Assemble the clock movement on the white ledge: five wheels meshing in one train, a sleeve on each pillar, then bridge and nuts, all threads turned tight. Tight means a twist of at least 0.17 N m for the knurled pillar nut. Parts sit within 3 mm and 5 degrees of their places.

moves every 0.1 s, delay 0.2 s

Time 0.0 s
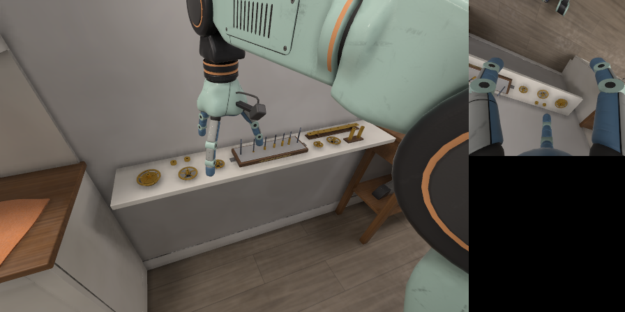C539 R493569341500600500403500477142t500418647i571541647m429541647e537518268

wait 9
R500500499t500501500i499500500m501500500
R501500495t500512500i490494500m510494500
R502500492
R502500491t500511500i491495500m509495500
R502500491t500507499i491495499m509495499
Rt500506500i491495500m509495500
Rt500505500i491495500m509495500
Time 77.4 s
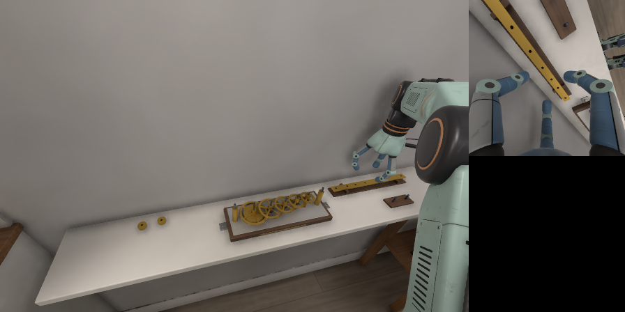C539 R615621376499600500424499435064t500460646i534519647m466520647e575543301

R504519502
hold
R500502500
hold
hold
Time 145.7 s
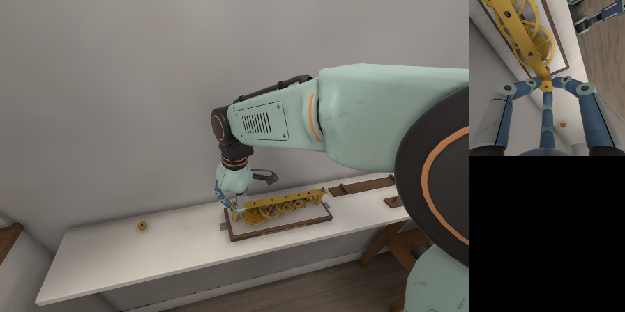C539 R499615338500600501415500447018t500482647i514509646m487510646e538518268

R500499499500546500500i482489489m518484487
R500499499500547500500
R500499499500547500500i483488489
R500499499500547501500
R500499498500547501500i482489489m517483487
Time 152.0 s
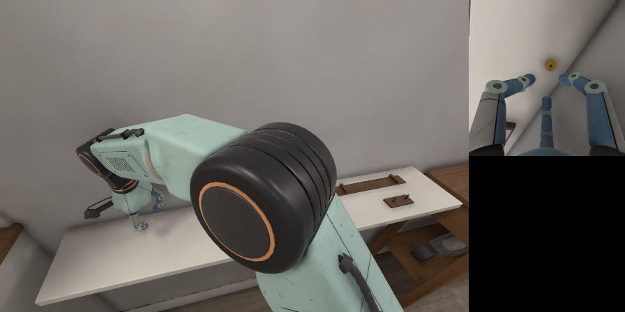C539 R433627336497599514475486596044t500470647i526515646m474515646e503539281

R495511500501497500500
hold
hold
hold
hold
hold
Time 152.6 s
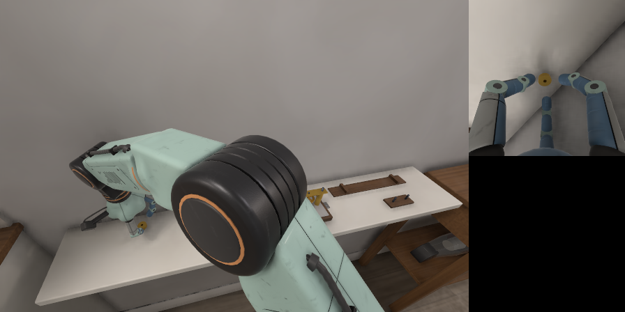C539 R430631336497599515469484594044t500470647i526515646m474515646e500541282

hold
hold
R500501500
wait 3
R501503499t500505500i496498500m504498500
R501506499
R501507500t500505500i496498500m504498500
R500507500t500505500i496497500m504498500
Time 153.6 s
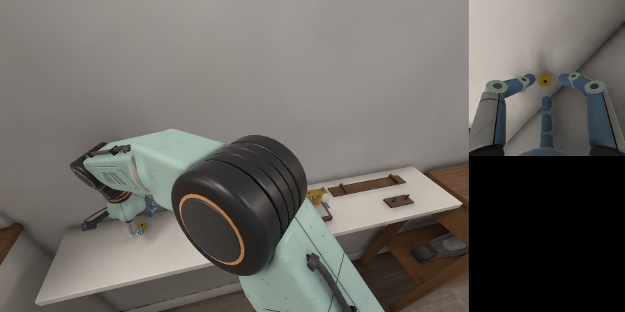C539 R430633335497599515469484594041t500472647i525515646m475514646e500541282

R500505500t500505500i496497500m504498500
R500504500t500505500m504498500
R500503500t500505500i496498500m504498500
R500503500t500505500i496498500m504498500
Rt500505500i496498500m504498500
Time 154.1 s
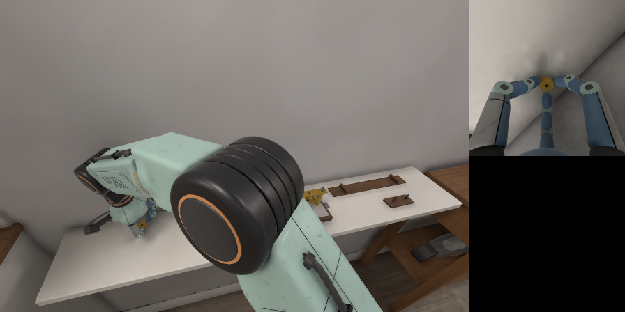C539 R430636335497599515469484594027t500480647i519511646m481511646e500542282

R500501499t500499500i496497500m504498500
R501501493t500501499i498499499m501499499
R503501488t500505498i493496497m506496497
R503501490t500509496i489493494m511494494
Rt500511495i486492492m514492492
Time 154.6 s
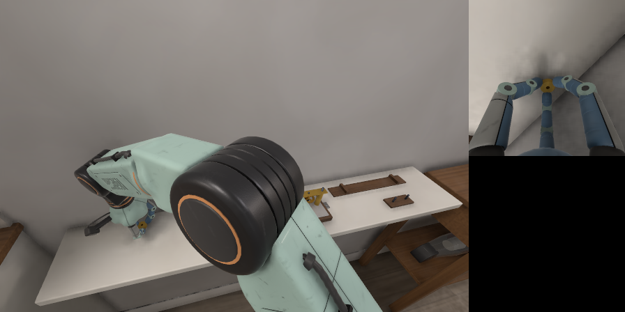C539 R430636333497599515469484594021t500483646i517510647m483510647e501541281

Rm514492493
hold
Rt500507497i491495495m510495495
Rt500502499i497498499m504498499
Rt500499500i501501500m499501500
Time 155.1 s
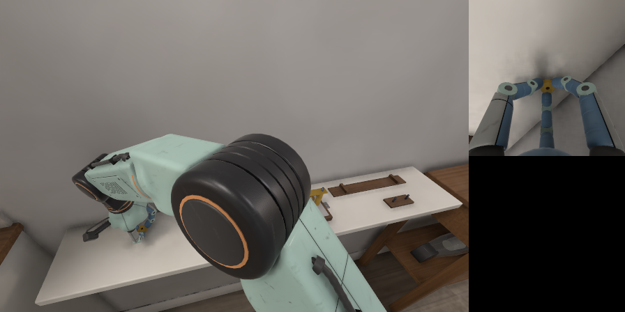C539 R431636332497599515469484594018t500485646i515509646m484509646e501540281

Rt500497500i503502500m497502500
Rt500495500i504502500m496503500
Rt500492500i505503500m495503500
Rt500491500i504502500m497502500
Rt500491501
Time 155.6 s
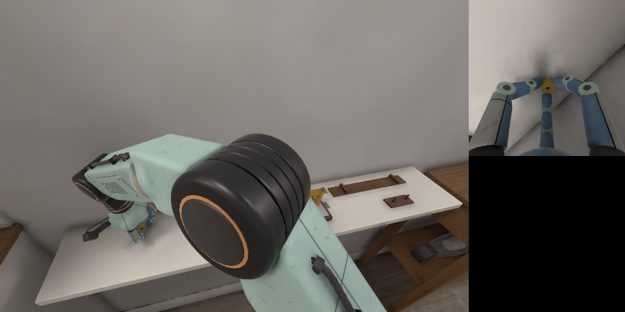C539 R431636332497599515469484594026t500481646i519511646m481511646e501540281

R500500500499500500500t500492501
R499500500496500499500t500494502
R499501501492500498500i500500501
R500501502490500498500
R500501502490500498500t500500501
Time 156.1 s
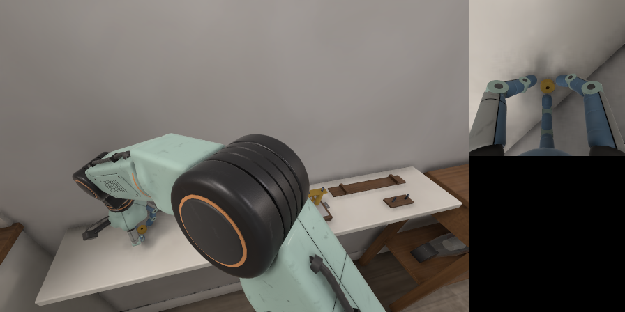C539 R430636332498599511469489594036t500472646i522513646m478513646e499542282

R500501501t500503500
Rt500504500
hold
hold
Rt500506500i495497500m503498501
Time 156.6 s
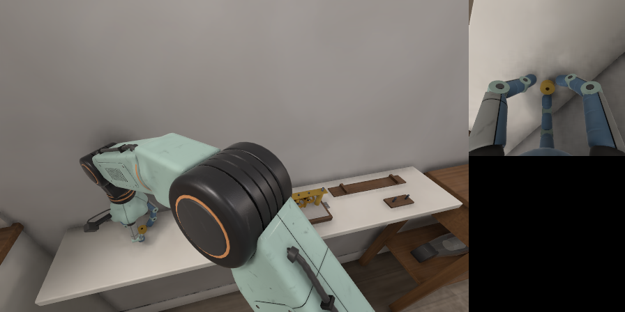C539 R431636332500600500469500595035t500473647i522513647m478513646e498546285

R500501500
Rt500506499i495497499m504498500
Rt500506500i495497500m505497500
Rt500506500i495497500m505497500
Rt500505500m505497500
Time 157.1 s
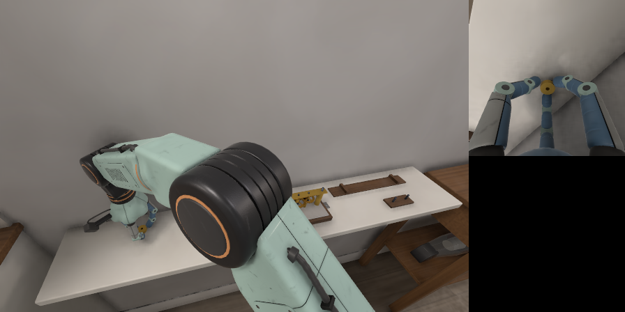C539 R431637332500600500469500595024t500481647i517510647m482511647e498546285

Rt500502499i497498499m503498499
Rt500506496i492495495m508495495
Rt500510495i487492492m513492492
Rt500511495i486492492m515492492
hold
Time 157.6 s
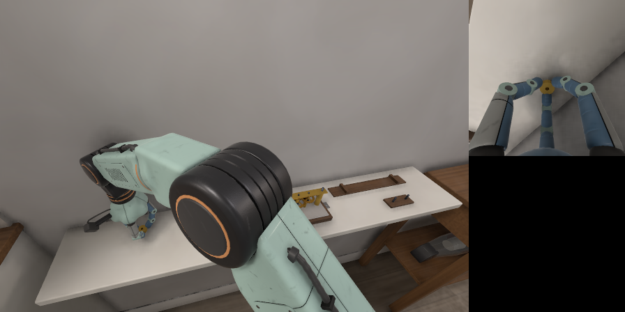C539 R431637332500600500469500595019t500484646i515508646m483509647e498546285

R500499500
R501497501t500510495i487494493
R506491501500497500500
R513484502499494500500
R525481504499489500500
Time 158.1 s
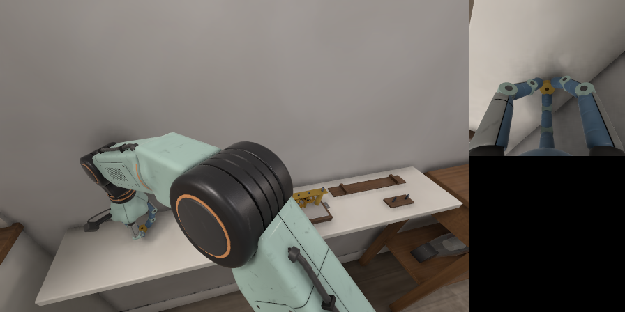C539 R432635332500600500467500594018t500484646i515508646m484509646e499545285

R533481505500484500500
R537482506500483500500
R539483506500482500500
R539483506500482499500
R539483506500482499500
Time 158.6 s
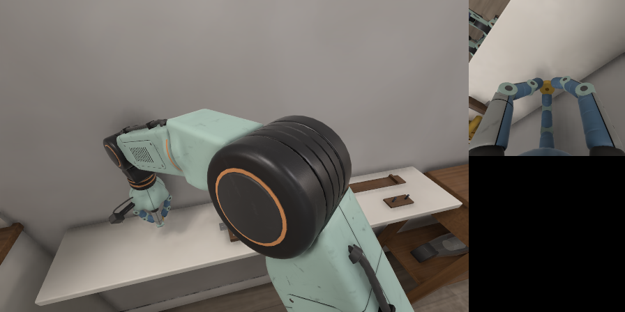C539 R449625335499600500442499582018t500484646i514508646m484509647e512534282

R538483506500482499500
R539483506500482500500
R539483506500482500500
R539483506499482499500
R539484506499481499500
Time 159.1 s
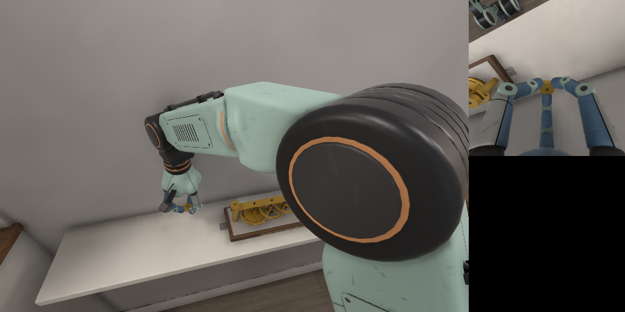C539 R473615338499600500416499554018t500484646i514508646m484509647e526525277

R539486506500482499500
R539489506500482499500
R539493506500482499500
R539496507500482500500
R539498506500482500500
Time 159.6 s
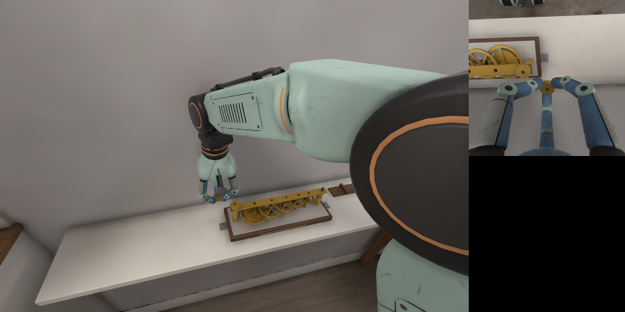C539 R492609341500600500403500526018t500485646i514508646m484509647e535520271

R539499506500482499500
R539500506500481499500
R539499506500481499500
R539499506500482499500i486494493m514491492
R539499506500482500500
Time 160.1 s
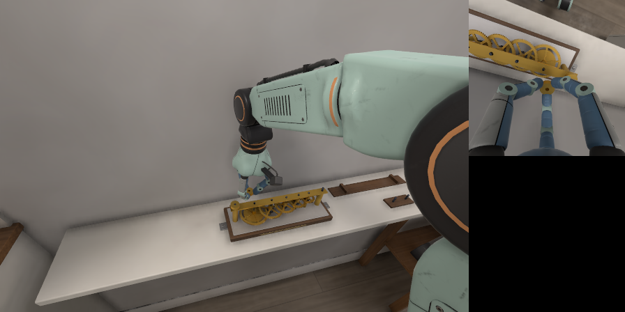C539 R513609345499600500400499491018t500485646i514508646m484509647e541518268

R539500506500482500500
R538500506501482499500
R539500506501481499500
R539499505500482499500
R539499506500482499500
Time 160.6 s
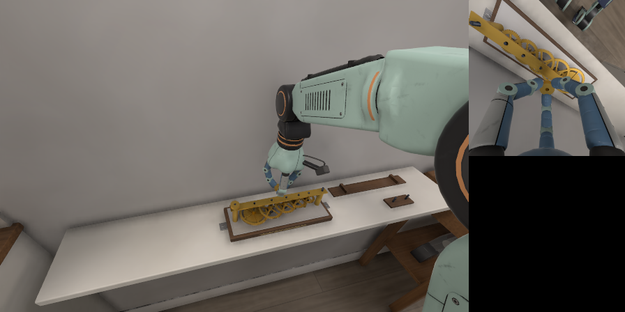C539 R535609348499600500409499458018t500484646i514509646m483509646e545517267

R539499506500482500500m515493492
R538500506500482500500
R538500506500482499500
R535501505500483499500
R528504504500487499500
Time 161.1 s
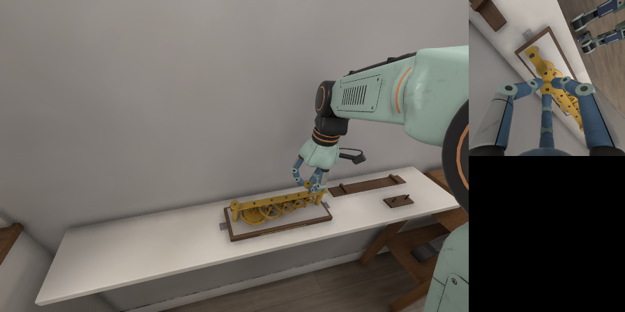C539 R556608351499600500428499430018t500485646i514509646m483509646e548518270

R519506503501492499500
R509504502501496499500
hold
hold
R500500500500500500500
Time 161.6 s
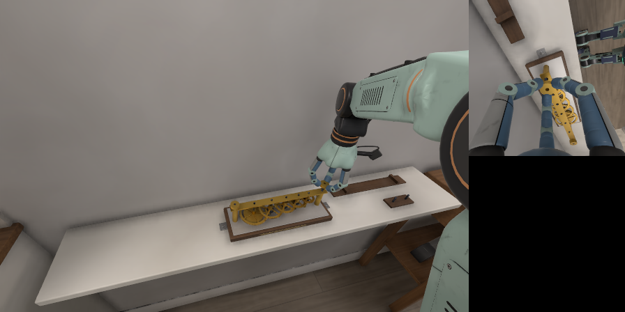C539 R565610353500600500439500421018t500485646i514509646m483509646e550519272

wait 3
R502502501
R503504501499500500500
R502505501
R501505501
R500505500
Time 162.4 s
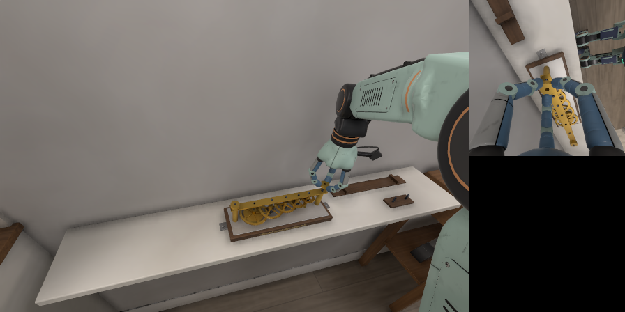C539 R565611353500600499439499421018t500485646i514509646m483509646e550520273

R500505500
R500505500
R500505500
hold
Rt499509496i487493493m516493492
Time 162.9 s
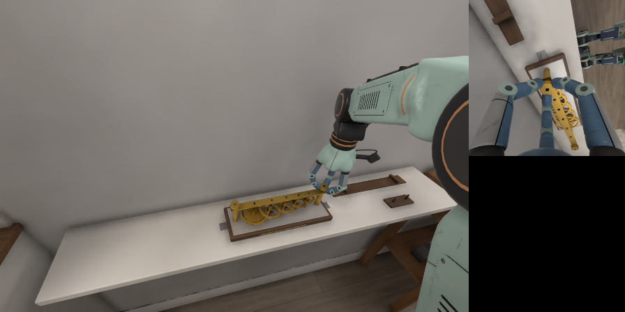C539 R565614353500600499439500421018t500485646i514509646m483510646e550520274

hold
hold
R501500500500522500500
R501500500500544500500
R501500500500551500500
R500500500500553499500
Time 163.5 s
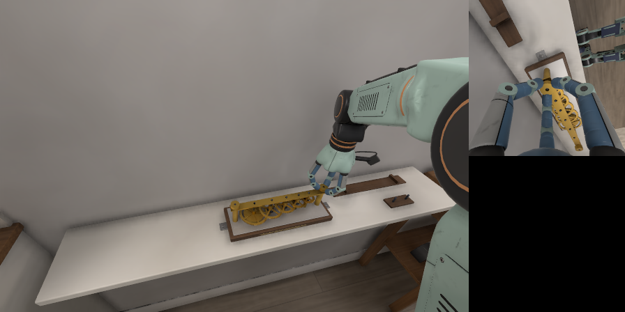C539 R566614353500600499423499436018t500485646i514509646m484511646e551520274

R500500500500553499500
R501500500500553500500t499508497m515490492
R501500501500554500500
R501500501500553500500
R501500501500552499500
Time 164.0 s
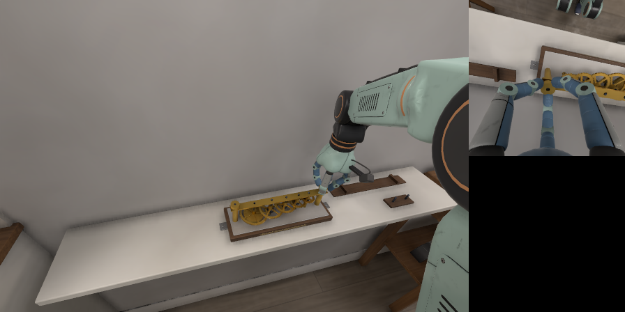C539 R565615353500600500405500530018t500486646i516509646m485511646e551520274

R501500501500552499500t499508496i484495492m514489492
R501500501500552500500
R502500501500554500500i483496492m513489492
R502500501500552499500
R502500501500552499500
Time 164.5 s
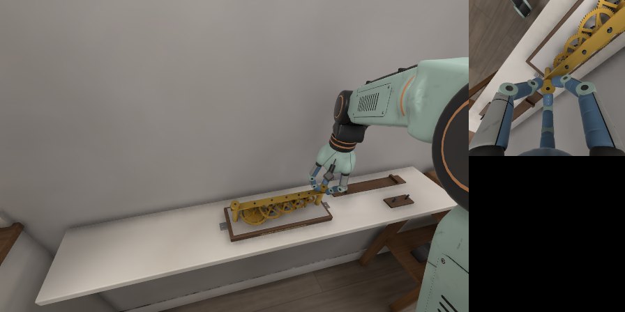C539 R565615353499600500473500596018t500485646i517508647m486511646e551520274

R502500501500552500500
R503500501500553500500i482497492m512490492
R503500501500553499500
R503500500500550499500
R503500500500530499500
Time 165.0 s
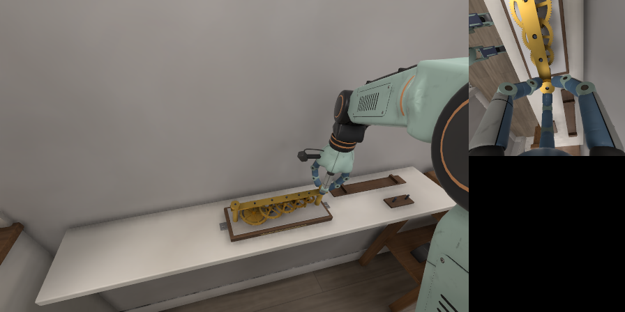C539 R565615353499600499566501575019t500483647i516507646m486509646e551520274

R503500500500511500500t500511495i483499493m512492493
hold
hold
R503500499500499499500t500509496i489497495m509494495
R503500499500497499500t500503499i496499499m503498499
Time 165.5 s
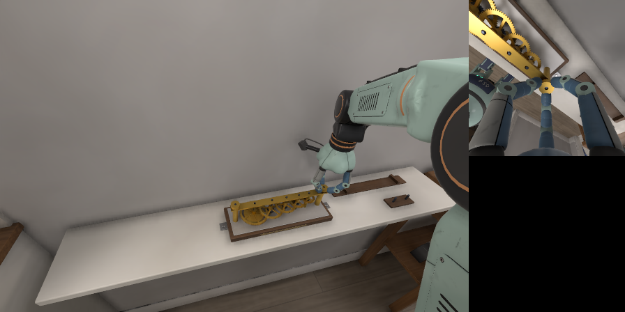C539 R565615353499600500589501545018t500482647i515507646m485508646e551520274

R502500499500491500500t500499500i501500500m499501500
R501500499500482500500t500497500i503502500m497502500
R501500499500468500500t500496500i504503500m496503500
R500500500500455500500m497502500
R500500500500449500500
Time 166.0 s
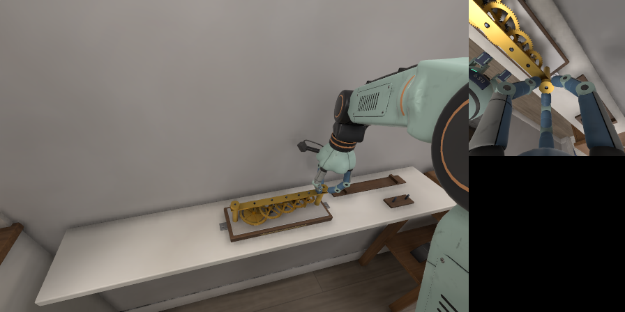C539 R565615353500600500579501562024t500479647i518508646m483508646e550520274

R500500500500448500500t500498499i501501500m499501500
R500500500500449501500t500499499i500502500
R500500500500449501500m499501501
R500500500500450500500
R500500500500449500500
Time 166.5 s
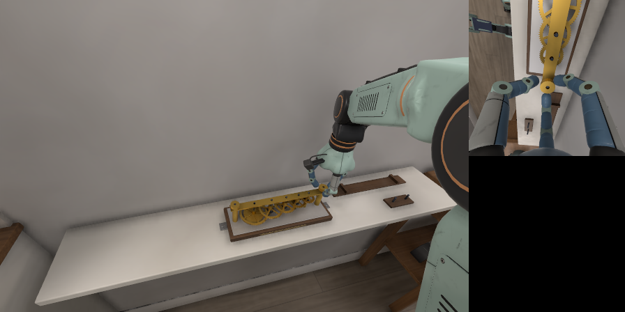C539 R565615353499600500496500600030t500476646i520511646m480510646e550520274

R500500500500449501500m500501500
R500500501500449501500
R500500500500449500500
R499500500500449500500
R499500500500450500500
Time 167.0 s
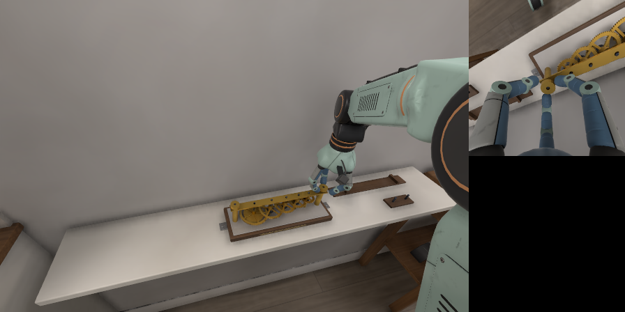C539 R565615353499600499416500554031t500476646i520511647m480512647e550520274

R500500500501449501500
R500500500500449501500
R500500500500449500500
R500500500500450500500
R500500500500453500500
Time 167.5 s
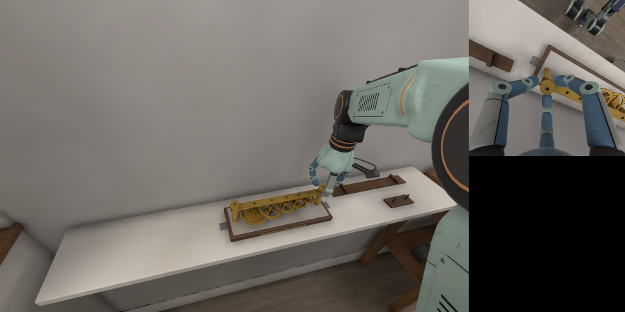C539 R565614353500600499408499462031t500476646i520511647m480512647e550520274

R500500500500471500500
R500500500500490500500
hold
hold
Rt500504500i496498500m504497500
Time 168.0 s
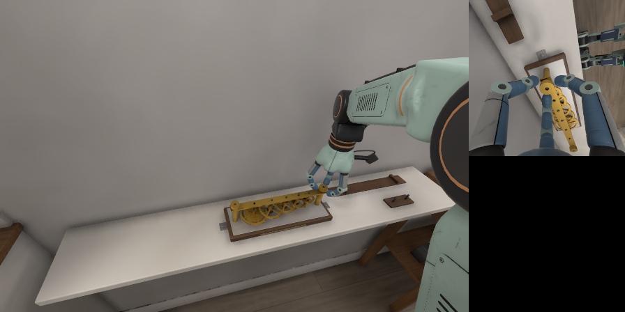C539 R565615353500600499442499419031t500476646i520511647m480512647e550520274

hold
Rt500504500i496498500m504497500
Rt500504500i496498500m502499500
Rt500504500i496498500m500500499
Rt500504500i495497500
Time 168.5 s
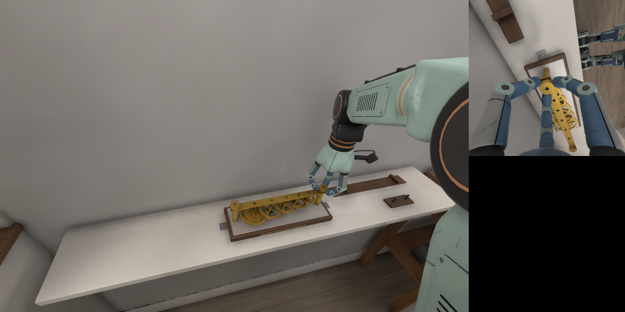C539 R565614353500600499441499419022t500482647i516509647m482510647e550520274

Rt500502499i496498498m505497498
Rt500505497i492495495m511494495
R500500500500504500500t500507496i490494494m513493495
R500500500500522500500m511494495
R501500500500542500500
R501500500500552500500
R500500500500553500500t500508496i488494493m512493494
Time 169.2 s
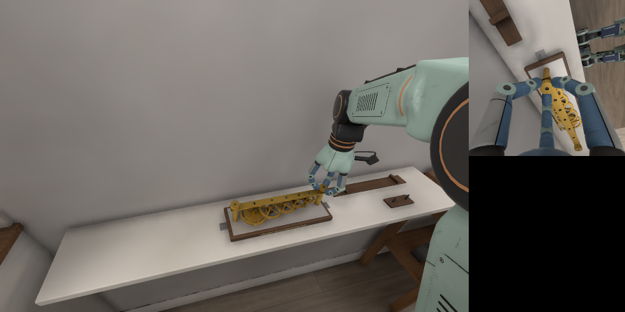C539 R565615353500600499425499434019t500483646i515508647m484509646e550520274

R500499500500553499500t500509496i486493492m513492493
R501499500500554499500
R501500500500553500500
R501499500500553500500i485493492
R500499500500553499500
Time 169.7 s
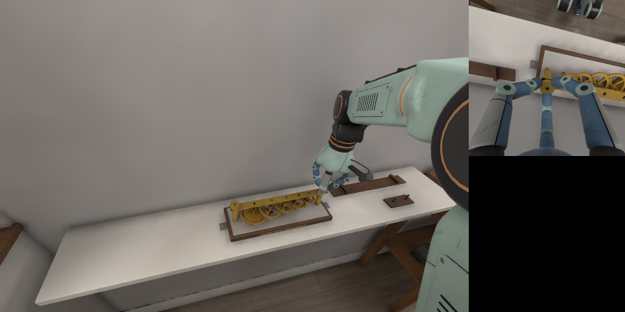C539 R565615353500600500404500528019t500483646i515508646m485509646e550520274

R500499500500553499500
R501499500500553500500
R501499501500552500500
R501499501500552500500
R501499500500553500500
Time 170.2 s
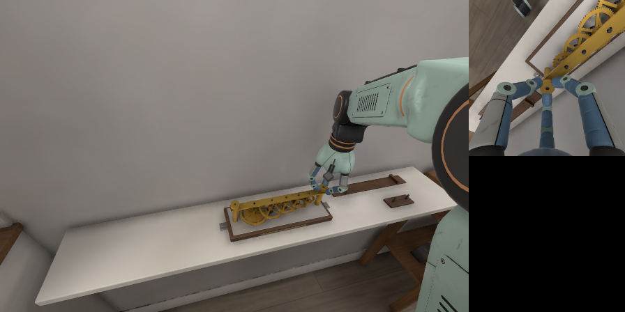C539 R565615353500600500472500596019t500483646i516508646m485509646e550520274

R501499500500553500500i484495492m511492494
R501499500500554499500
R501499500500553499500
R501499500500550500500
R501499500500530500500
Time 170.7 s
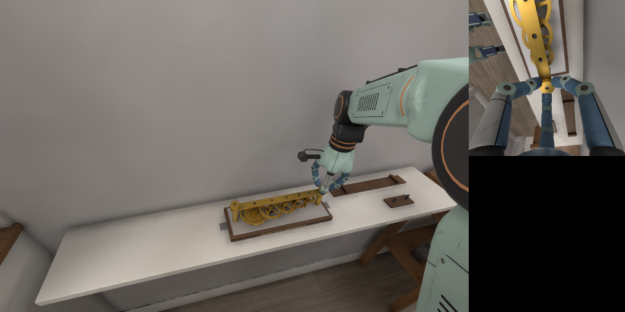C539 R565615353500600500566500575019t500483646i516508646m485508646e550520274

R501499500500512500500
hold
hold
R501499500500499500500t500508496i488496494m509495496
R501499500500497500500t500503499i496499498m503498499
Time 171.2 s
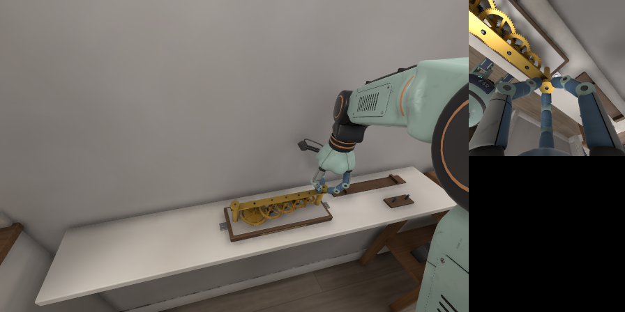C539 R565615353499600500589501545019t500482646i515508646m485508646e550520274

R501499500500491500500t500499500i501501500m499501500
R501499500500482500500t500497500i503502500m497502500
R501500500500468500500t500496500i503502500m497502500
R500500500500455500500
R500500500500451500500
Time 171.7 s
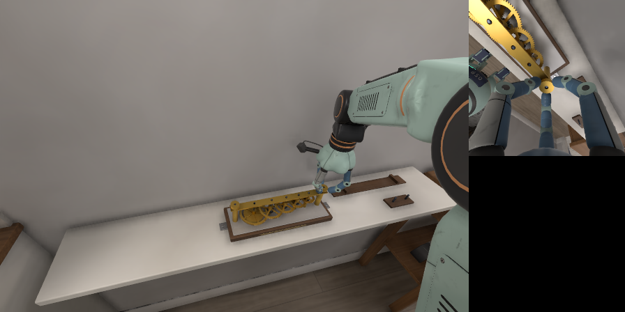C539 R565615353500600500566500575026t500479646i518510646m482510646e550520274

R500500500500450501500i501501500
R500500500500449501500i501501500m499501500
R500500500500449500500t500499500i501501500
R500500500500449500500m499501500
R500500500500450500500
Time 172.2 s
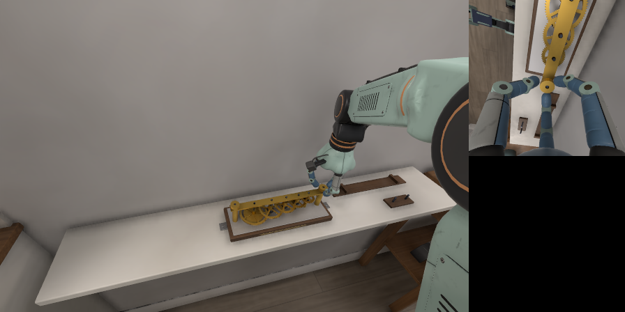C539 R565614353500600500476500597030t500477647i520511646m480511647e550520274

R500500500500450501500
R500500500500449501500m500501500
R500500500500449500500
R500500500500450500500
R500500500500449500500
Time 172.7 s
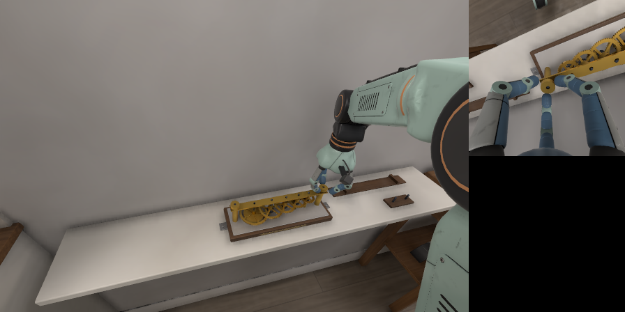C539 R565614353500600499411500546030t500477647i520511646m480512647e550520274

R500500500500449501500
R500500500500450501500
R500500500501449500500
R500501500501449500500
R500500500500452500500
